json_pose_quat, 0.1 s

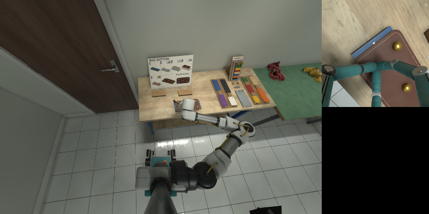R 549 -175 887, 36 2 -93, 51 -84 18, 0, tips 0 -3 199, 5 4 200, -5 5 199. Base. Camera 122 -7 1782, 44 1 -90, 1 -100 0
{"arm": {"position": [0.549, -0.175, 0.887], "rotation": [0.043, 0.943, 0.278, 0.179], "gripper": 0.000, "thumb": [0.000, -0.003, 0.199], "index": [0.005, 0.004, 0.200], "middle": [-0.005, 0.005, 0.199]}, "base": [0.000, 0.000, 0.000]}

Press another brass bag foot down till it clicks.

{"arm": {"position": [0.552, -0.175, 0.894], "rotation": [0.043, 0.942, 0.278, 0.181], "thumb": [0.000, 0.002, 0.197], "index": [-0.004, -0.002, 0.196], "middle": [0.003, -0.001, 0.197]}}
